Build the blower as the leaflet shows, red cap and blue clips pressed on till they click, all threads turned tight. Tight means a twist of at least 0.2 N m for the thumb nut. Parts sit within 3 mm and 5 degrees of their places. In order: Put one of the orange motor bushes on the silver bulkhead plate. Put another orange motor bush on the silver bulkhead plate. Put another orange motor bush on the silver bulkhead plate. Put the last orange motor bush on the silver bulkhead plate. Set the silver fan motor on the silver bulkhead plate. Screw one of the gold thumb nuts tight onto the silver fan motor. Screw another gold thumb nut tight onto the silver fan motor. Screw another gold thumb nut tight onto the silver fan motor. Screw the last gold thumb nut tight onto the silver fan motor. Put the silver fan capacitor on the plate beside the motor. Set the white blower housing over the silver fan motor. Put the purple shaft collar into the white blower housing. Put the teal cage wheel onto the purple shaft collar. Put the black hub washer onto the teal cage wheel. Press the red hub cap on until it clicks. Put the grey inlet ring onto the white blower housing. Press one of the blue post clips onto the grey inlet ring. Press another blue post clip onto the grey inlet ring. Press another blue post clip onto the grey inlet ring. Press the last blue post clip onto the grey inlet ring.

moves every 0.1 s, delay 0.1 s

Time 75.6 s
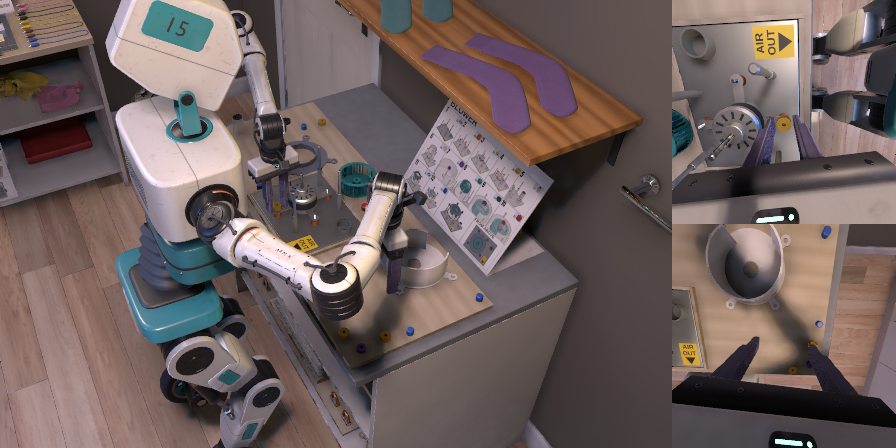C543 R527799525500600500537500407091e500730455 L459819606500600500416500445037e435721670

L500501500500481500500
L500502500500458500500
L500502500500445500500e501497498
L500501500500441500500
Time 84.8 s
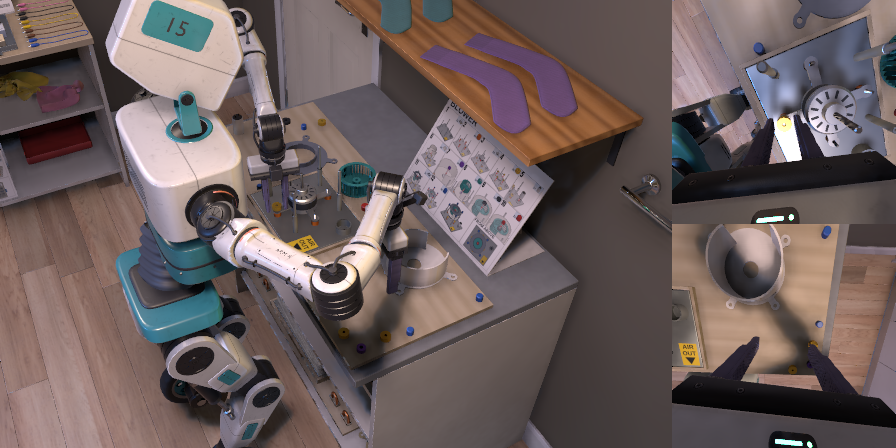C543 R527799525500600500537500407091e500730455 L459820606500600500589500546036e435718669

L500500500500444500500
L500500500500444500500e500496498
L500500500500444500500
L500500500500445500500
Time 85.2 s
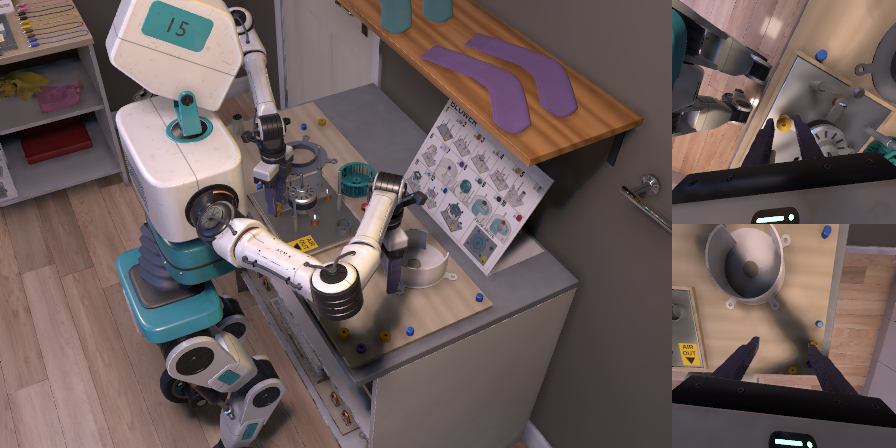C543 R527799525500600500537500407091e500731455 L459820606500600500524500597036e435717668

L500500500500445500500e500495498
L500500500500444499500
L500500500500444499500
L500500500500444500500e501496497
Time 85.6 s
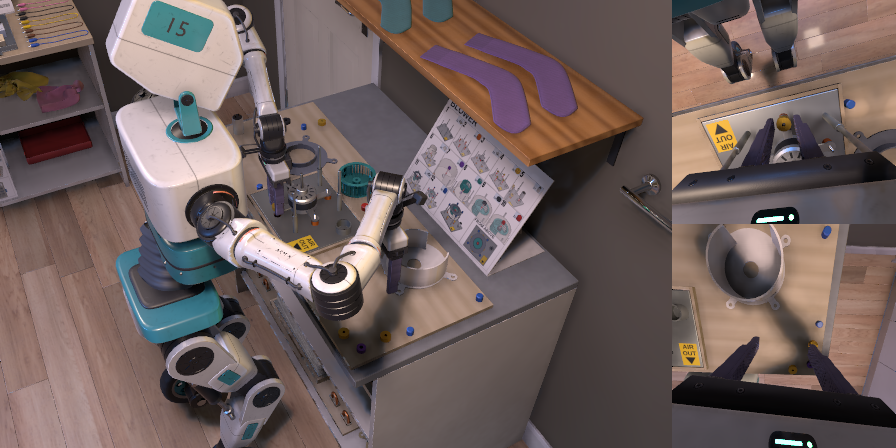C543 R527799525500600500537500407091e500731455 L459820606500600500452500588036e435716667

L500500500500444500500
L500500500500453500500
L500500500500475500500
hold
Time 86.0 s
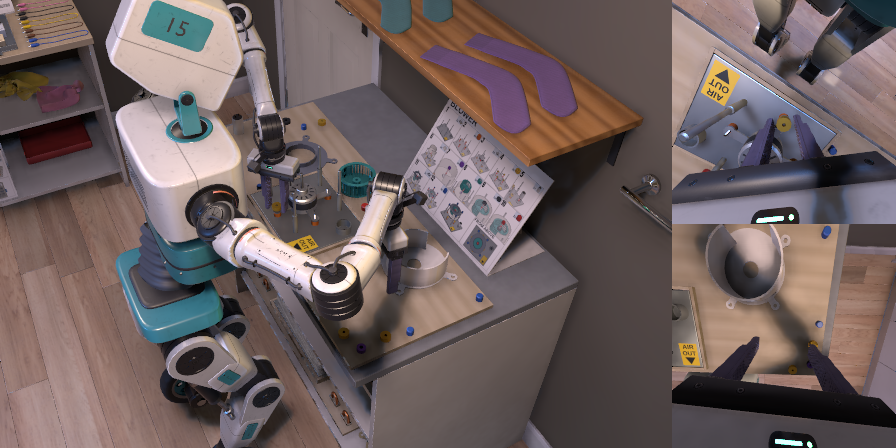C543 R527799525500600500537500407091e500730455 L459820606500600500404500528036e436714667

L500500500500499500500
hold
hold
L500500500500501500464
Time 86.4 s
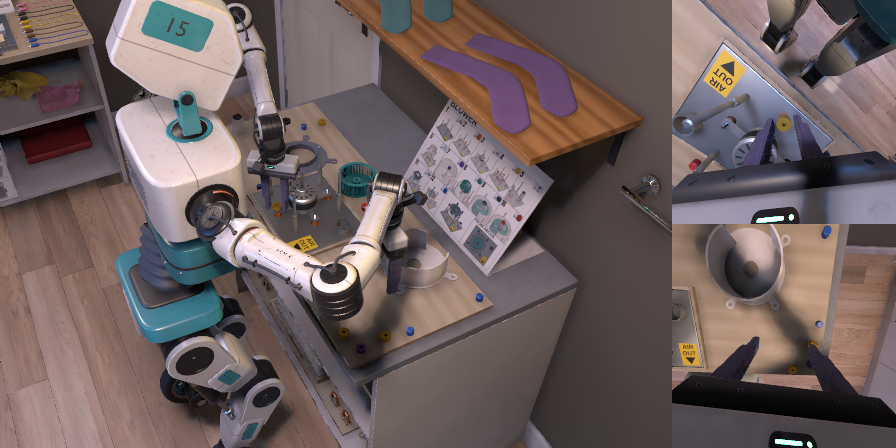C543 R527799525500600500537500407091e500731455 L459820606500600500402500521036e436714667

hold
hold
hold
hold
hold
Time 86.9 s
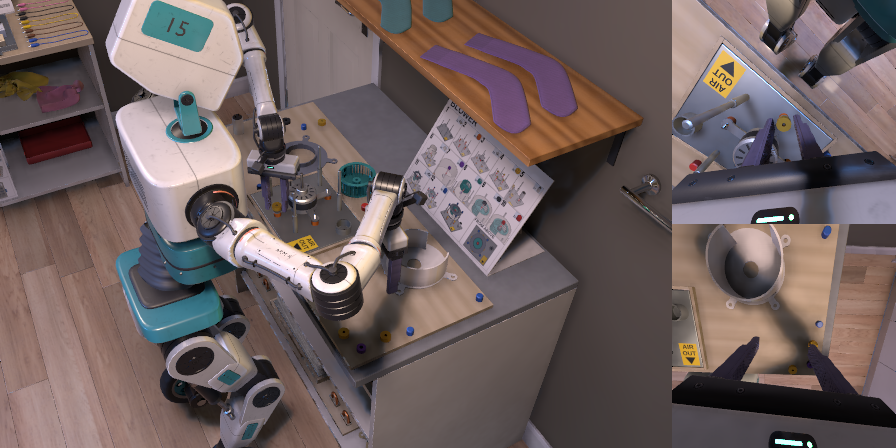C543 R527799525500600500537500407091e500731455 L459820606500600500402500522036e436714667

hold
hold
L500500500500508500500
L500500500500528500500e500500499
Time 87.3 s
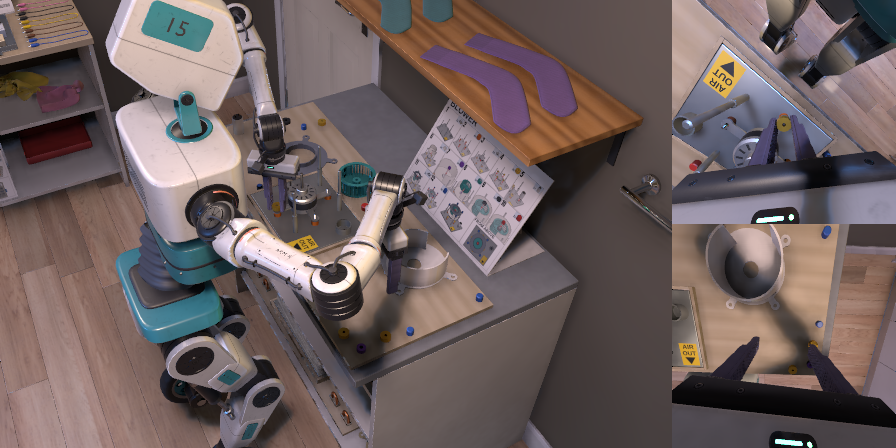C543 R527799525500600500537500407091e500731454 L459820606500600500403500526024e436714667

L500500500500545500500
L500500500500551500500
L500500500500551500500
L500500500500552500500e501501499
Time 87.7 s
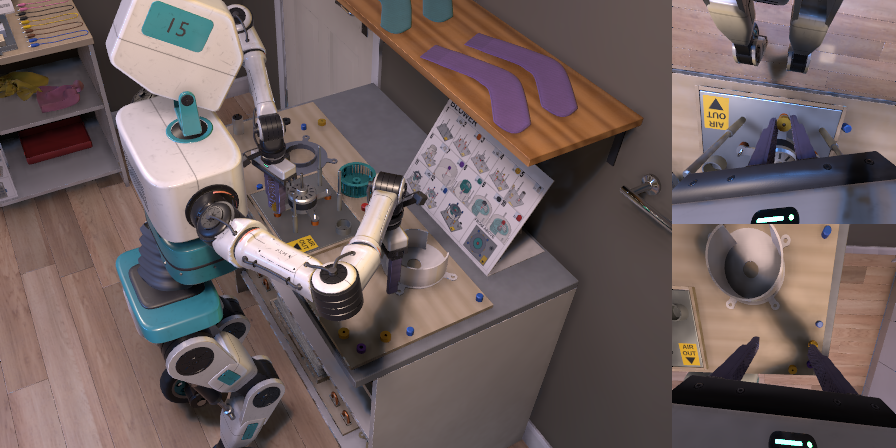C543 R527799525500600500537500407091e500731455 L459820606500600500445500583024e435716668

L500500500500552500500
L500500500501552500500
L500500500501552500500
L500500500500552500500
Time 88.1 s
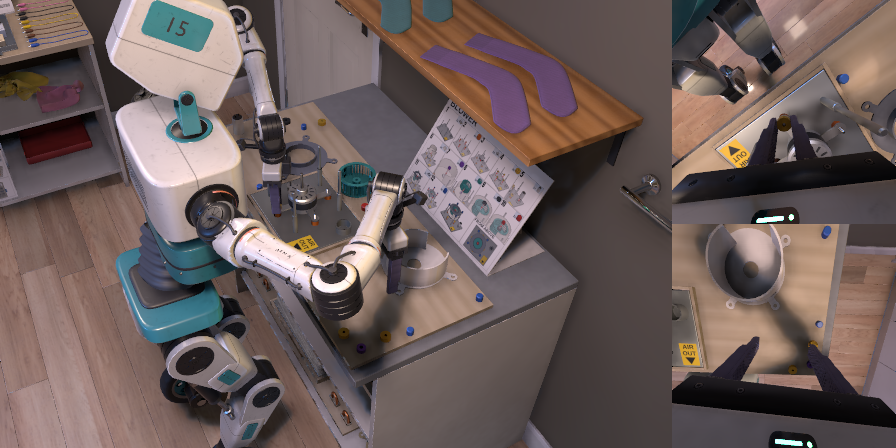C543 R527799525500600500537500407091e500730455 L459820606500600500520500598024e435717668

L500500500500552500500e500501500
L500500500500552500500
L500500500500552500500
L500500500501552500500
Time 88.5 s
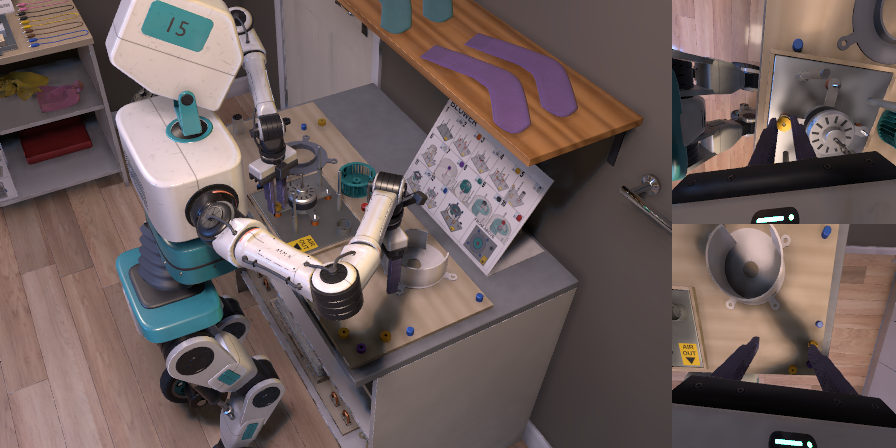C543 R527799525500600500537500407091e500730455 L459820606500600500578500563024e435718669

L500500500501552500500e501501500
L500500500500552500500
L500500500500552500500
L500500500500552500500e500500500
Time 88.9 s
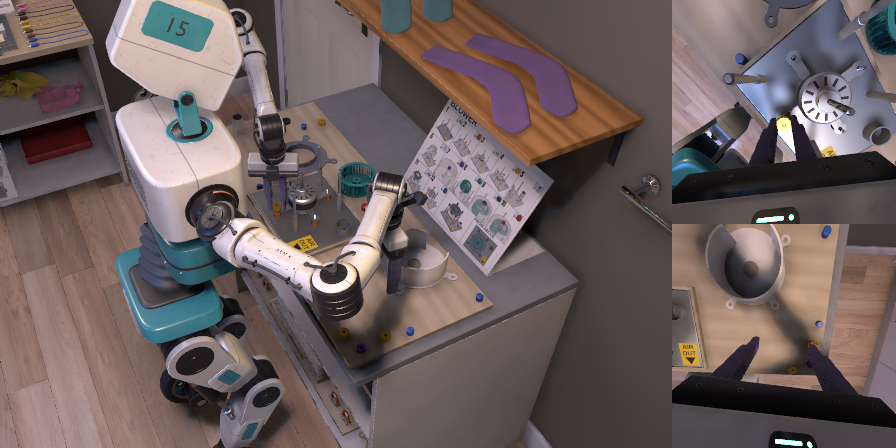C543 R527799525500600500537500407091e500731454 L459820606500600500598500479024e435720670

L500500500500552500500
L500500500500552500500
L500500500500552500500
L500500500500552500500e501500498
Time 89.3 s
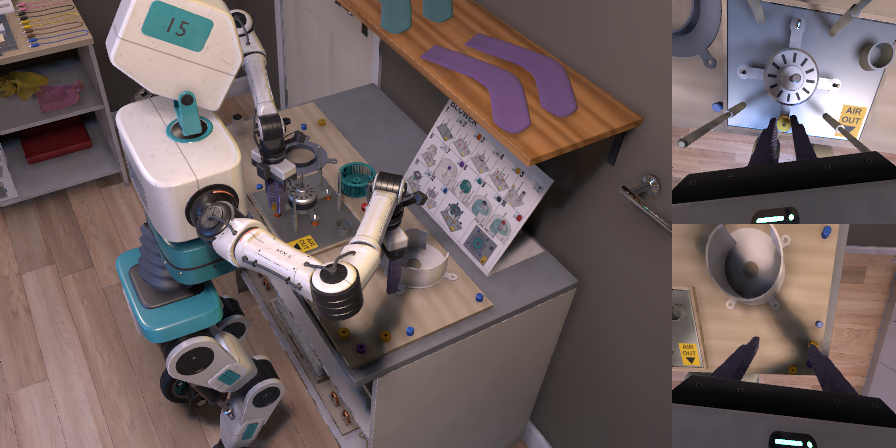C543 R527799525500600500537500407091e500730454 L459820606500600500554500416024e435721670

L500500500500551500500
L500500500500551500500
L500500500500552500500
L500500500500552500500e501500499
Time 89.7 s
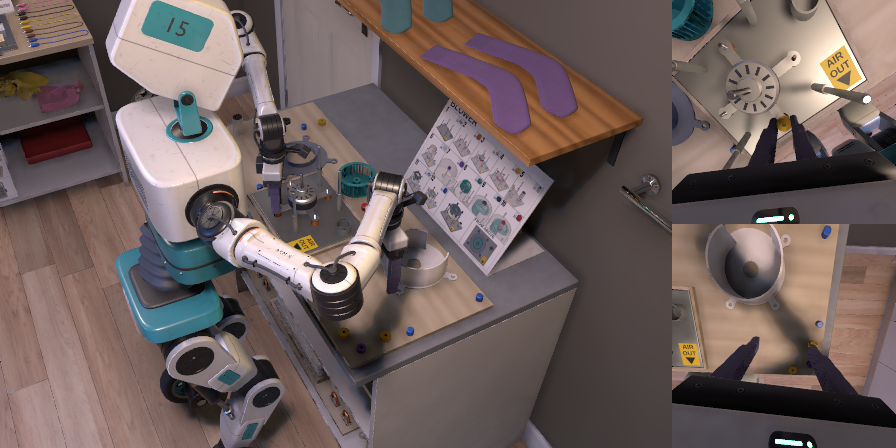C543 R527799525500600500537500407091e500730454 L459820606500600500480500402024e435722670

L500500500500552500500
L500500500500552500500
L500500500500544500500
L500500500500524500500
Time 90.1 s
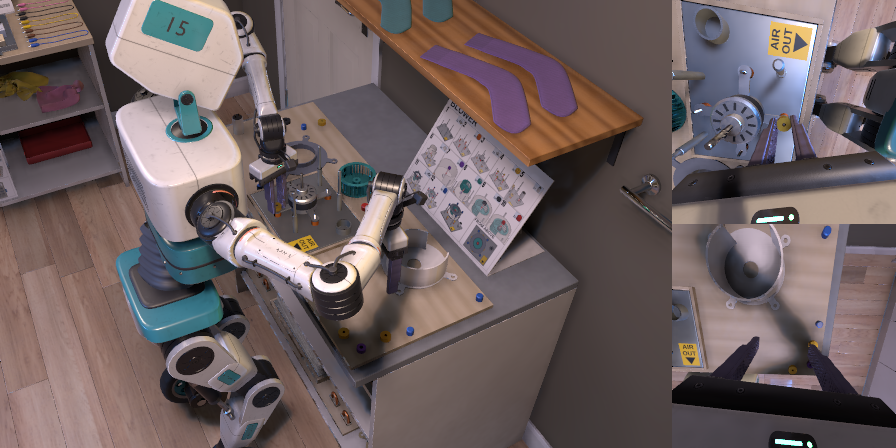C543 R527799525500600500537500407091e500730454 L459820606500600500419500441024e435722671

hold
hold
L500500500500500500512
hold
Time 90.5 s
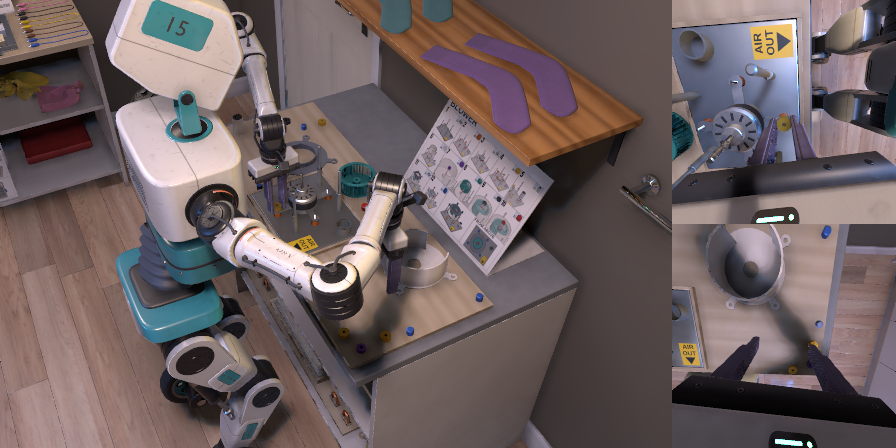C543 R527799525500600500537500407091e500730454 L459820606500600500415500447024e435723671

hold
hold
L500500500500498500500
L500500500500481500500e500496498
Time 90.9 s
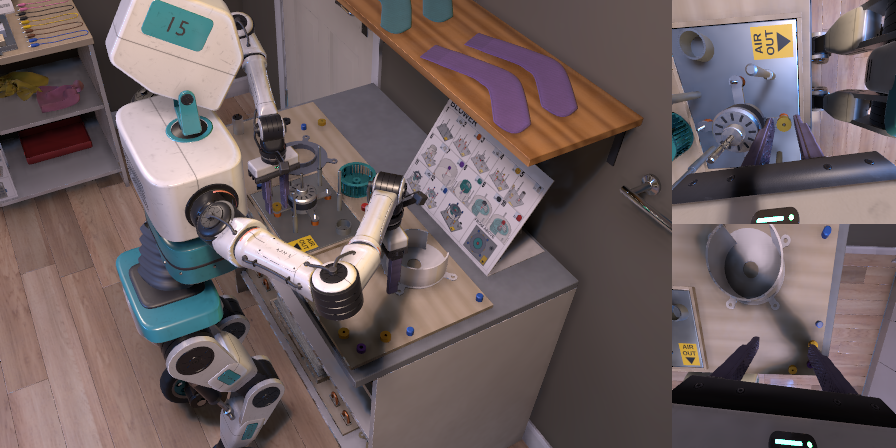C543 R527799525500600500537500407091e500730454 L459820606500600500416500446036e435723671

L500500500500459500500
L500500500500447500500
L500500500500444500500e500497499
L500500500500444500500
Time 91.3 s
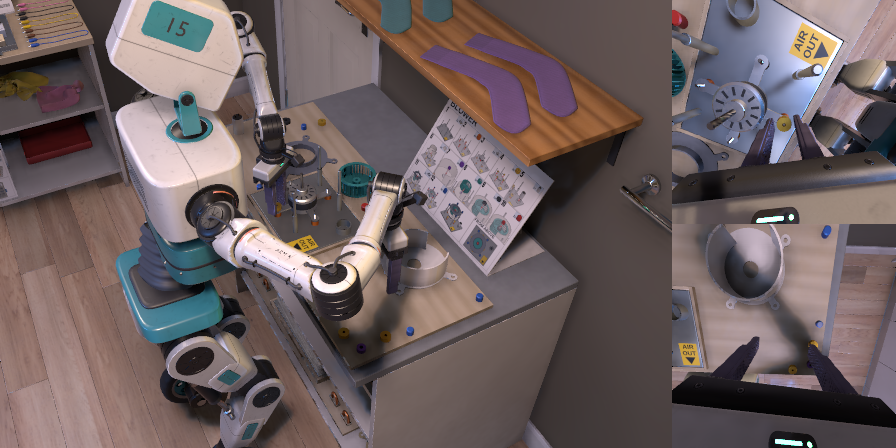C543 R527799525500600500537500407091e500731454 L459820606500600500472500404036e435721670

L500500500500444500500
L500500500500444500500
L500500500500445500500e501496498
L500500500500445500500
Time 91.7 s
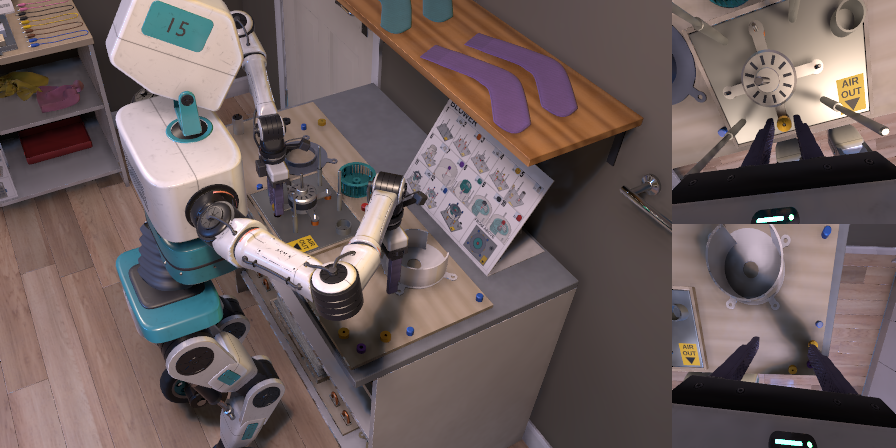C543 R527799525500600500537500407091e500730455 L459820606500600500553500415036e435720670

L500500500500444500500
L500500500500444500500e500498499
L500500500500444500500
L500500500500444499500
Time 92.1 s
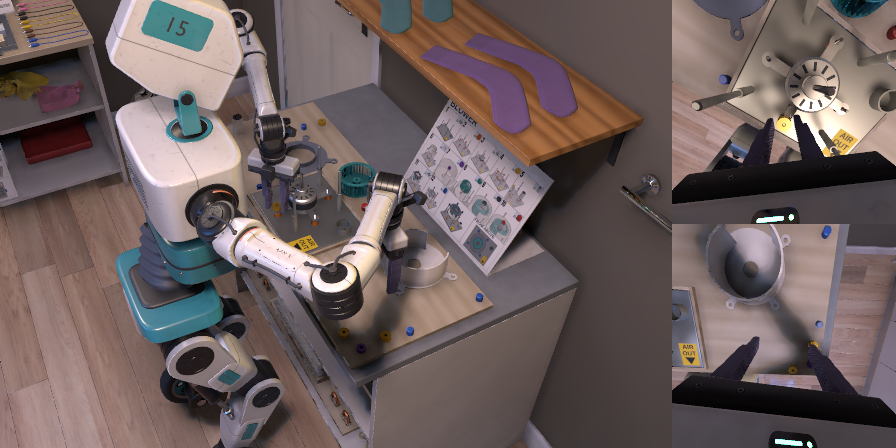C543 R527799525500600500537500407091e500730455 L459820606500600500599500484036e435719669

L500500500500444499500e500496498
L500500500500444500500
L500500500500444500500
L500500500500444500500e500497499
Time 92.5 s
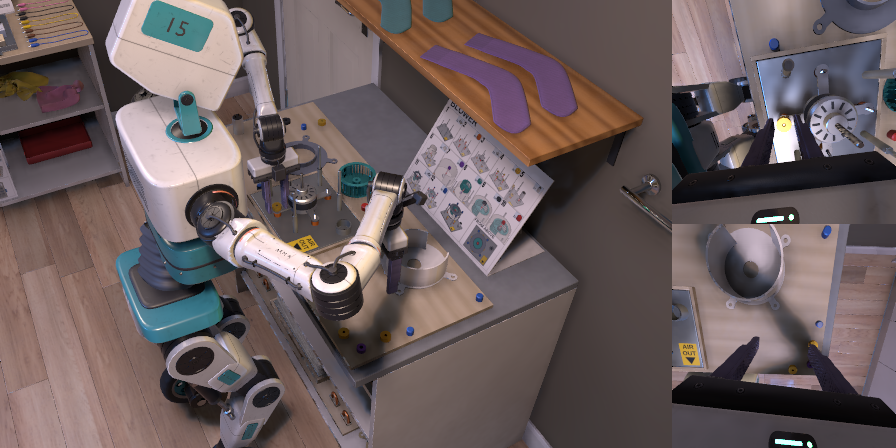C543 R527799525500600500537500407091e500730454 L459820606500600500577500564036e436719669

L500500500500445500500
L500500500500445500500
L500500500500444500500e500496498
L500500500500444499500
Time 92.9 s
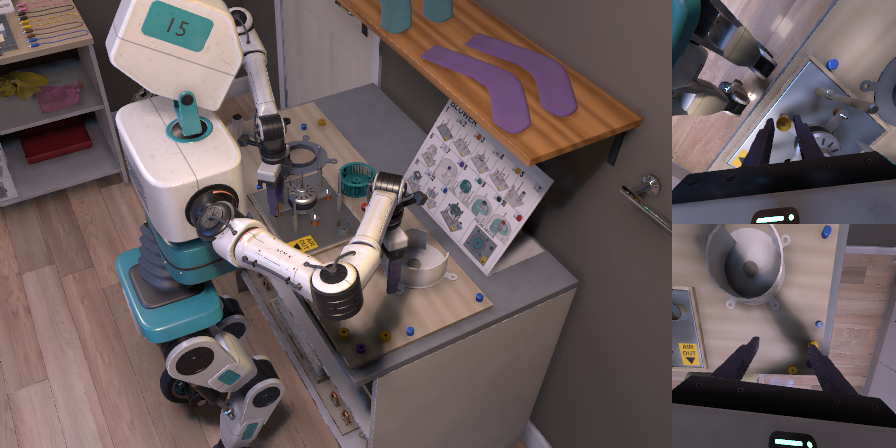C543 R527799525500600500537500407091e500731454 L459820606499600500504500600036e436717668

L500500499500444499500
L500500500500444500500e500496499
L500500500500444500500
L500500500500444500500
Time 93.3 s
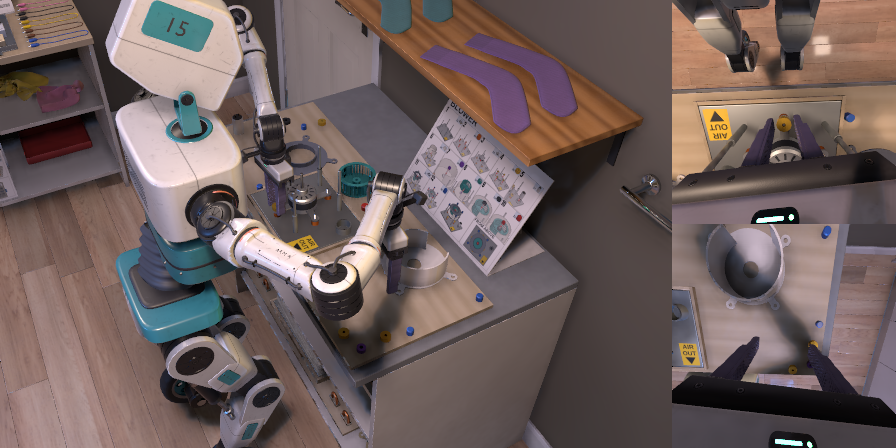C543 R527799525500600500537500407091e500730455 L459820606500600500428500569036e436716667

L500500500500446500500e500495497
L500500500500463500500
L500500500500485500500
hold
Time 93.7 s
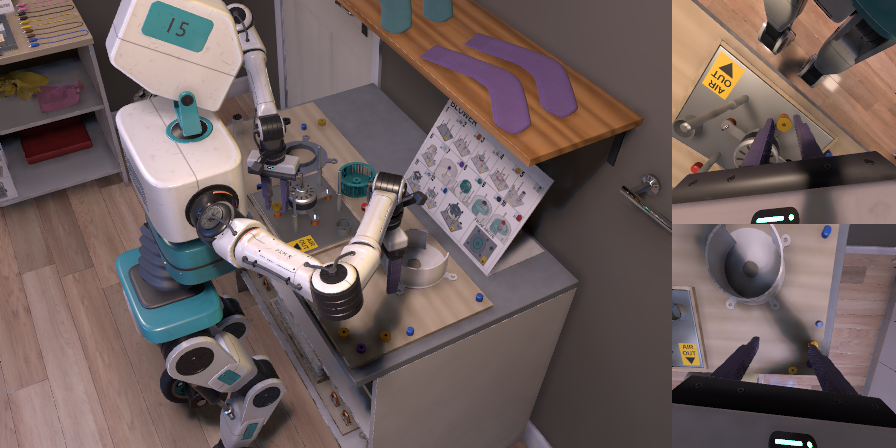C543 R527799525500600500537500407091e500731455 L459820606500600500402500522036e436714666

hold
L500500500500501500464
hold
hold
hold
